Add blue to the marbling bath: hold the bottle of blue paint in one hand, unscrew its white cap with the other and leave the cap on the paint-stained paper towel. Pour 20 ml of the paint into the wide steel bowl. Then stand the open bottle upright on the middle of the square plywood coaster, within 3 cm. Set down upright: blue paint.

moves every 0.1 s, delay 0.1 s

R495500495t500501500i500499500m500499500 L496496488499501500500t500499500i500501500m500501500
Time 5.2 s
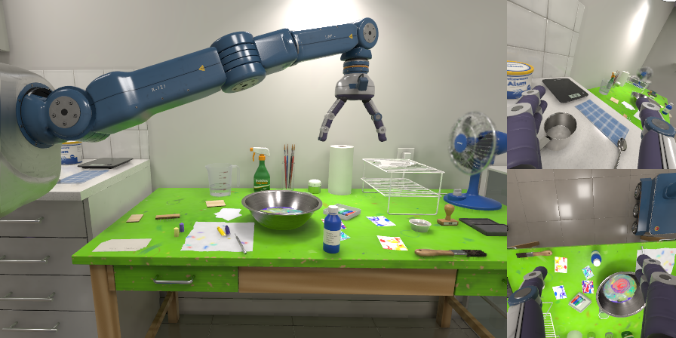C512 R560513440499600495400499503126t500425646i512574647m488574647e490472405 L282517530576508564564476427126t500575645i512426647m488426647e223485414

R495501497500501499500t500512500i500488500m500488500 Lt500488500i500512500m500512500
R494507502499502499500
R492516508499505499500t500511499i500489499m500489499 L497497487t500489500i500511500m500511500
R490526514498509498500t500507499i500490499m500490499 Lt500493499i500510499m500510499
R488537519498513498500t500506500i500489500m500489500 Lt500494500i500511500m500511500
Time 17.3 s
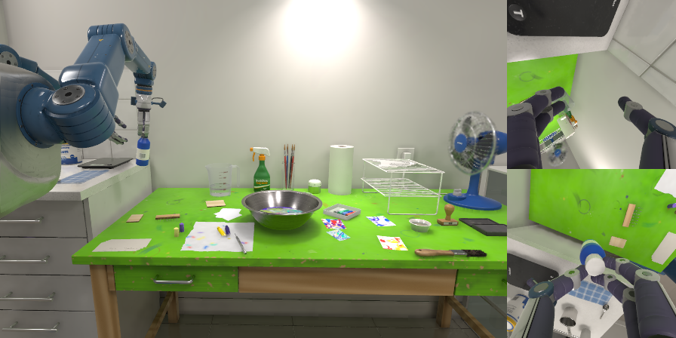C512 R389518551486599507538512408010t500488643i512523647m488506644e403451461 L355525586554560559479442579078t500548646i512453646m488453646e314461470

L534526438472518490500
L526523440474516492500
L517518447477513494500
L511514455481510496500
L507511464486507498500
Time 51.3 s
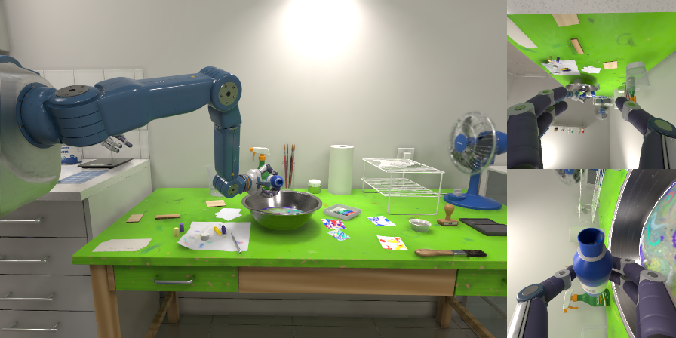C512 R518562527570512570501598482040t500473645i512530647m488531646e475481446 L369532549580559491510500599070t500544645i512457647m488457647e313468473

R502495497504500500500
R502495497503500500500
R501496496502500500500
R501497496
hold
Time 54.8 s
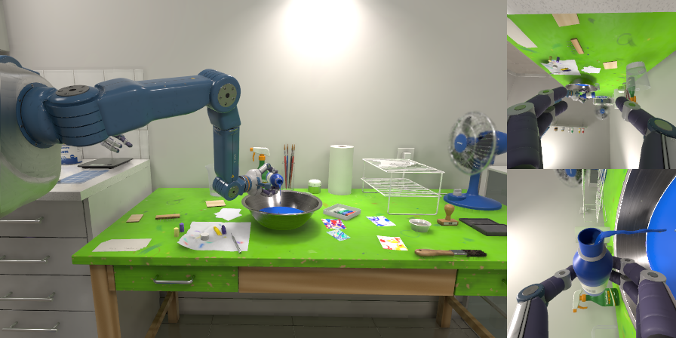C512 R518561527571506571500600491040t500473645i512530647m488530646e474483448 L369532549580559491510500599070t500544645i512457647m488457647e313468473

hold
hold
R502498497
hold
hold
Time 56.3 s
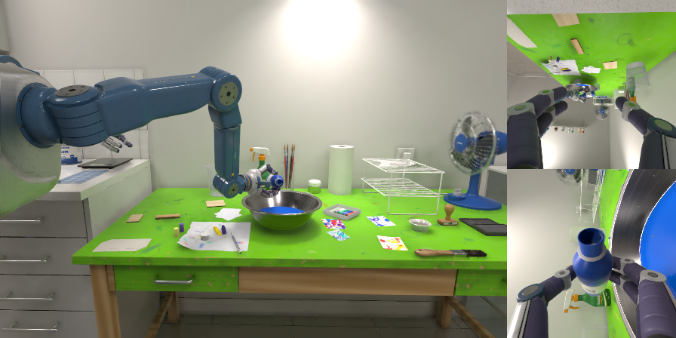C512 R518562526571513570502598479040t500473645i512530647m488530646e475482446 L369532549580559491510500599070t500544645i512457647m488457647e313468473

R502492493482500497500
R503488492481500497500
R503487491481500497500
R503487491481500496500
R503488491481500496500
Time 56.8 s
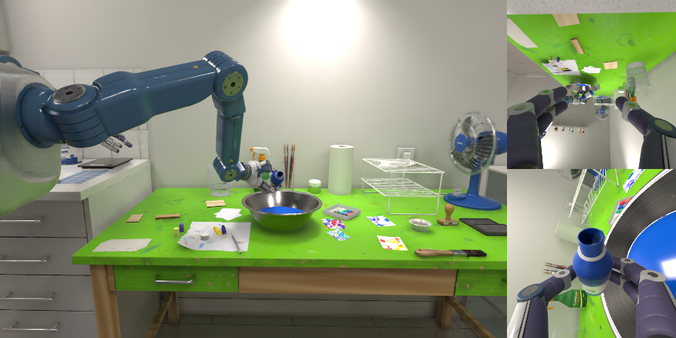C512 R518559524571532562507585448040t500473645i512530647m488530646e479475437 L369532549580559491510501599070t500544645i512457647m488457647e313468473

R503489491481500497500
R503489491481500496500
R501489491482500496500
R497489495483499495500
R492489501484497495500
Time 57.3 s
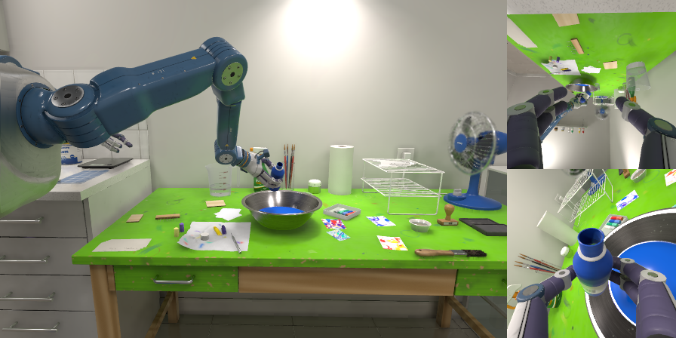C512 R518555522574547549512561422040t500473645i512530647m488530646e479468433 L369532549580559491510500599070t500544645i512457647m488457647e313468473

R484489510485494494500
R476489517486492493500
R469492523488490493500
R464496527489489494500
R462500529489488494500
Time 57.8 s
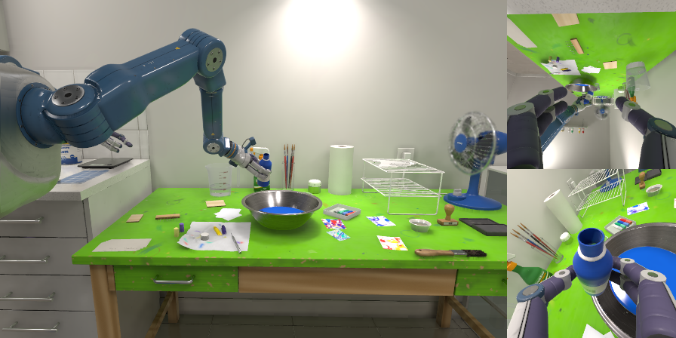C512 R506551532573550547530537412040t500473645i512530647m488530646e465460445 L369532549580559492510500599070t500544645i512457647m488457647e313468473

R460506530490487494500
R461511529491488495500
R461515528491489495500
R460518526492489496500
R460519525492489497500
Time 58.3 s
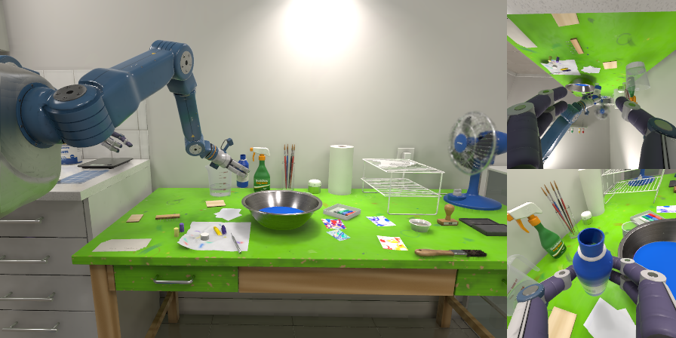C512 R484557550567552552552517416040t500473645i512530647m488530646e442461462 L369532549580559492510500599070t500544645i512457647m488457647e313468473

R461520524492489498500
R462521523493489498500
R465519520494490498500
R469517516494491499500
R477512510496494499500
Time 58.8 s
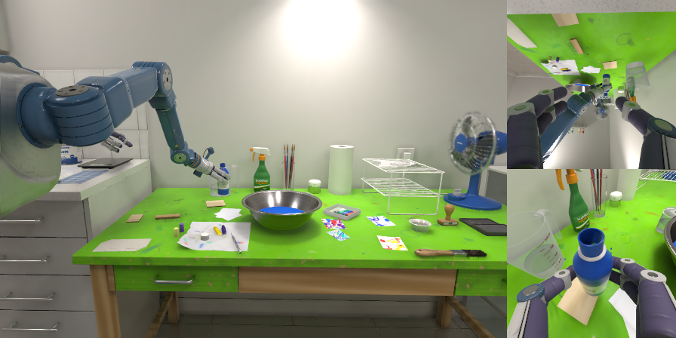C512 R463569564559557557567503426040t500473645i512530647m488530646e425473472 L369532549580559492510500599070t500544645i512457647m488457647e313468473

R483508506497495499500
R490504501
R496501498
hold
R501499495500499500500
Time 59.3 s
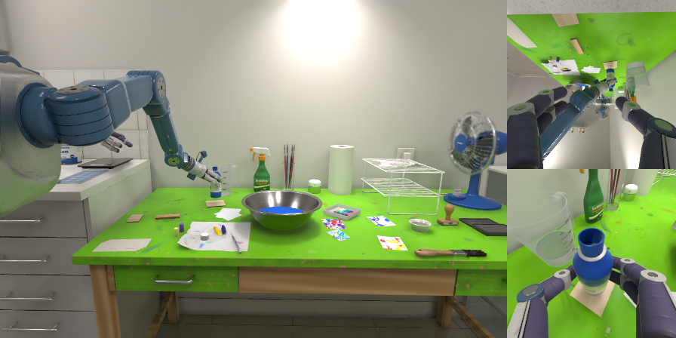C512 R456573569556559558572500430040t500473645i512530647m488530646e419478474 L369532549580559492510500599070t500544645i512457647m488457647e313468473

hold
hold
R501501494
R500505495
R500509495
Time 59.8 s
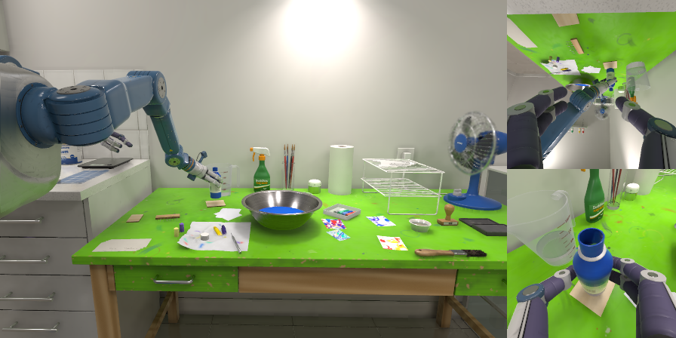C512 R456574568556559558572500431040t500473645i512530647m488530646e420479474 L369532549580559492510500599070t500544645i512457647m488457647e313468473

R500512495501501500500
R500512495
R500508495
R500505494
R501502494
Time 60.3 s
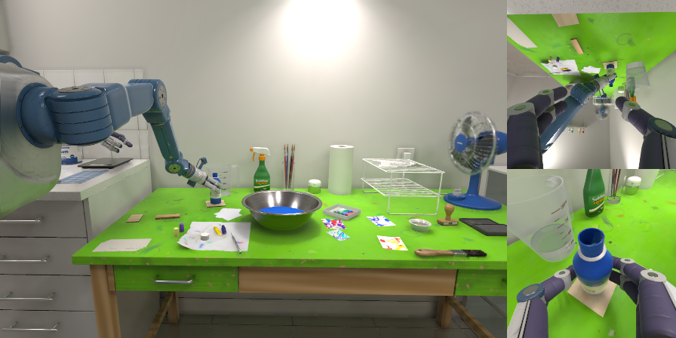C512 R455580569556559558572500430040t500473645i512530647m488530646e419484476 L369532549580559492510500599070t500544645i512457647m488457647e313468473

hold
hold
hold
Rt500518494i500485496m500485496
Rt500499500i500499500m500499500
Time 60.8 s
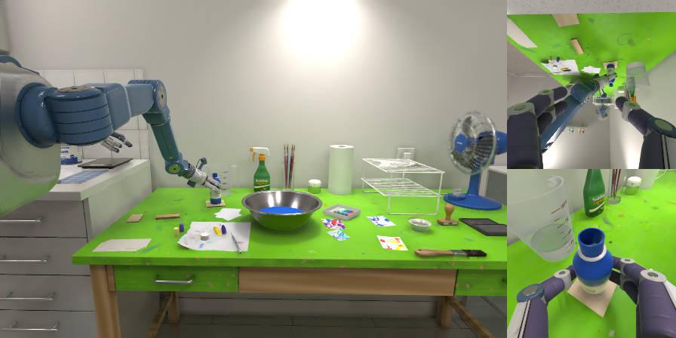C512 R455580569556559558572500430040t500473645i512530647m488530646e419485476 L369532549581559492510500599070t500544645i512457647m488457647e313468473

R501501494t500498500i500502500m500502500
Rt500496500i500504500m500504500
Rt500489500i500510500m500510500
Rt500477500i500520499m500520500
Rt500482500i500515500m500514500
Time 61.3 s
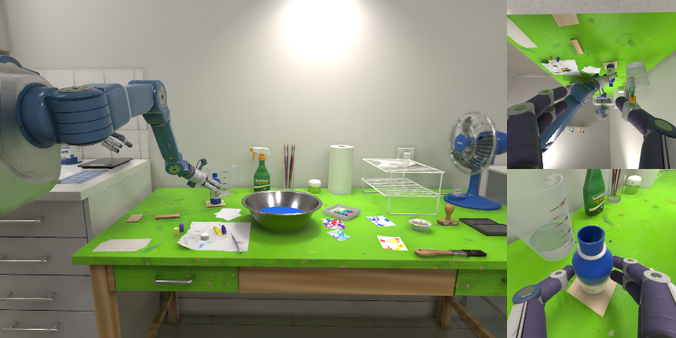C512 R455581569556559558572500430054t500465645i512536647m488537647e419485476 L369532549580559492510500599070t500544645i512457647m488457647e313468473

Rt500489500i500509500m500508500
Rt500498500i500502500
hold
R500498495
R500497494
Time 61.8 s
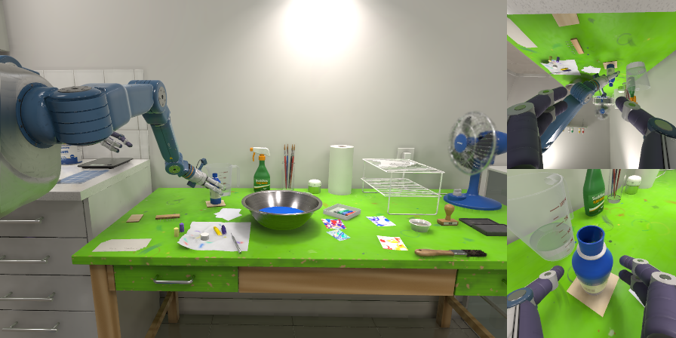C512 R455581569556559558572500430080t500451645i512548647m488548647e419485476 L369532549580559492510500599070t500544645i512457647m488457647e313468473

R498495491
R495492488
R490488485
R486484482500500499500
R484480479
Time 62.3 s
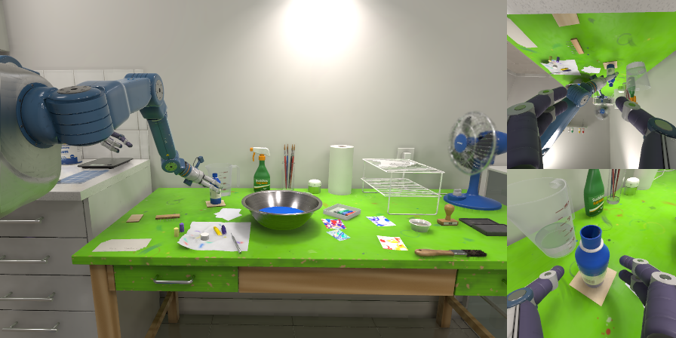C512 R452577565556559558572500431080t500451645i512548647m488548647e418480475 L369532549580559491510500599070t500544645i512457647m488457647e313468473

R482478476
R482479476
R484482480500500500500
R488486484
R493491489
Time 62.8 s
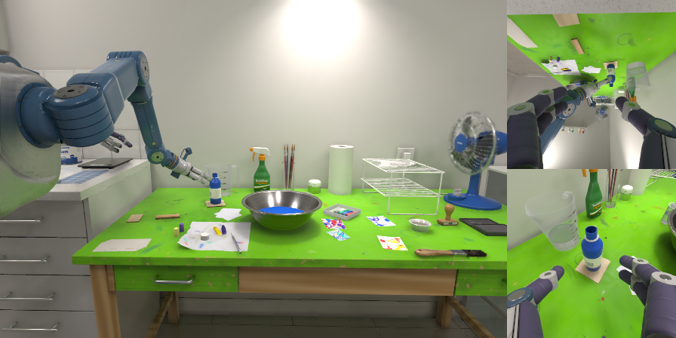C512 R442567555556558559572500431080t500451645i512548647m488548647e409466470 L369532549581559491510501599070t500544645i512457647m488457647e313468473

R496495493
hold
R500499496
hold
hold
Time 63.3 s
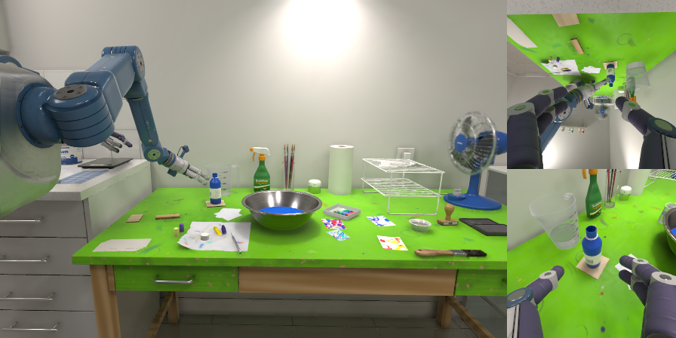C512 R441566553556559558572500431080t500451645i512548647m488548647e407463469 L369532549580559491510500599070t500544645i512457647m488457647e313468473

hold
hold
R500500498
hold
hold
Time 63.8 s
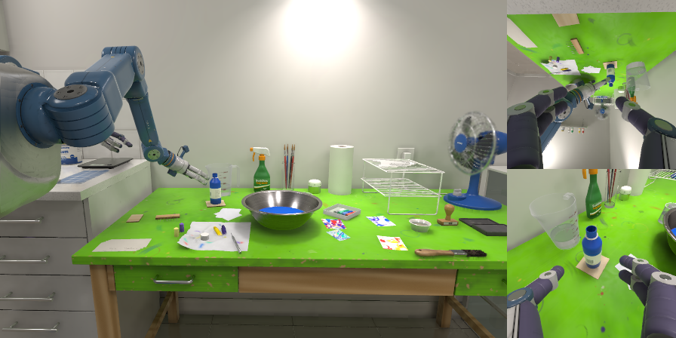C512 R441566553556559558572500431080t500451645i512548647m488548647e407463469 L369532549580559492510500599070t500544645i512457647m488457647e313468473

hold
hold
hold
hold
hold
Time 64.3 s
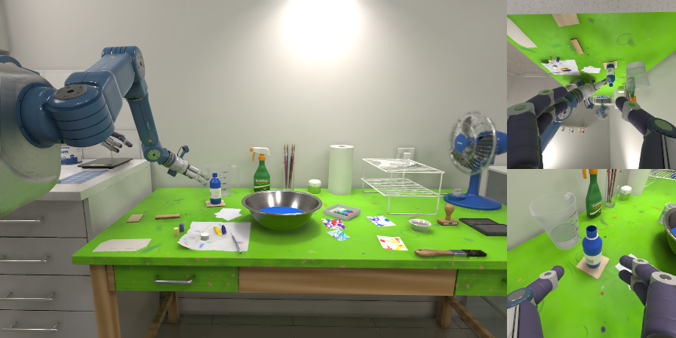C512 R441566553556559558572500431080t500451645i512548647m488548647e407463469 L369532549580559492510500599070t500544645i512457647m488457647e313468473

hold
hold
hold
hold
hold
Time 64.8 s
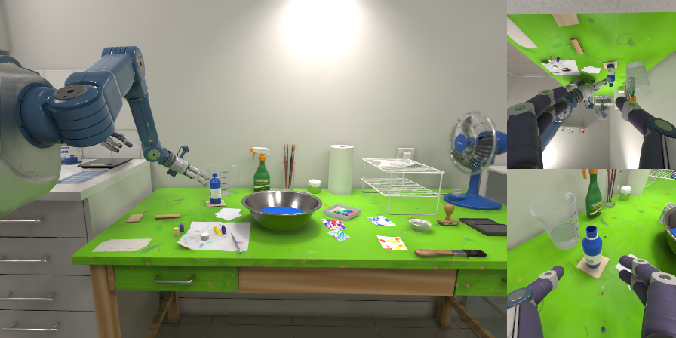C512 R441566553556559558572500431080t500451645i512548647m488548647e407463469 L369532549580559492510500599070t500544645i512457647m488457647e313468473

hold
hold
hold
hold
hold
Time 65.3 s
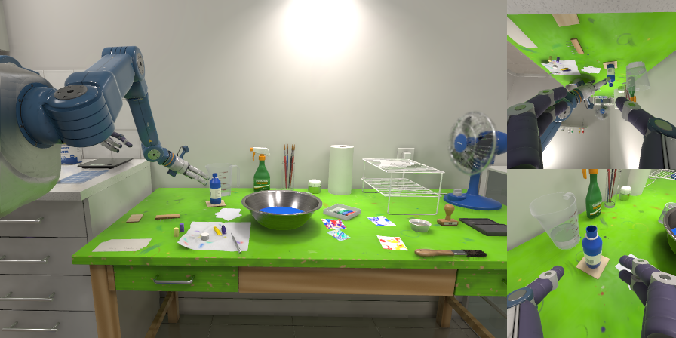C512 R441566553556559558572500431080t500451645i512548647m488548647e407463469 L369532549580559492510500599070t500544645i512457647m488457647e313468473

done
